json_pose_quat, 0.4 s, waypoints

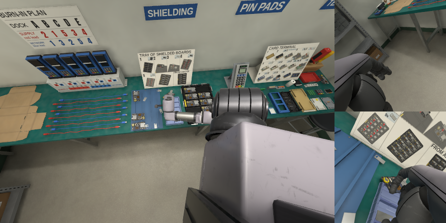R 289 -493 39, 2 0 -100, 20 -98 1, 30, tips 16 16 108, 24 77 110, 5 44 75, -11 40 66, -27 38 59. L 299 360 194, 0 0 -100, -100 0 0, 96, tips 15 12 123, 26 -105 124, 5 -106 125, -16 -106 122, -40 -102 103. Base. Head -76 66. Camera 174 -58 900, 10 -40 -91, -97 -24 0
{"right": {"position": [0.289, -0.493, 0.039], "rotation": [0.002, 0.995, 0.100, 0.010], "gripper": 0.030, "thumb": [0.016, 0.016, 0.108], "index": [0.024, 0.077, 0.110], "middle": [0.005, 0.044, 0.075], "ring": [-0.011, 0.040, 0.066], "little": [-0.027, 0.038, 0.059]}, "left": {"position": [0.299, 0.360, 0.194], "rotation": [0.000, -0.708, 0.707, 0.001], "gripper": 0.096, "thumb": [0.015, 0.012, 0.123], "index": [0.026, -0.105, 0.124], "middle": [0.005, -0.106, 0.125], "ring": [-0.016, -0.106, 0.122], "little": [-0.040, -0.102, 0.103]}, "base": [0.000, 0.000, 0.000], "head": [-1.326, 1.148]}

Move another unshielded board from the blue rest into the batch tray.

{"right": {"position": [0.405, -0.407, 0.040], "rotation": [0.003, 0.996, 0.094, 0.004], "thumb": [0.016, 0.016, 0.109], "index": [0.024, 0.077, 0.109], "ring": [-0.012, 0.040, 0.066], "little": [-0.027, 0.037, 0.060]}, "left": {"rotation": [0.000, -0.707, 0.707, 0.000]}, "head": [-1.325, 1.148]}
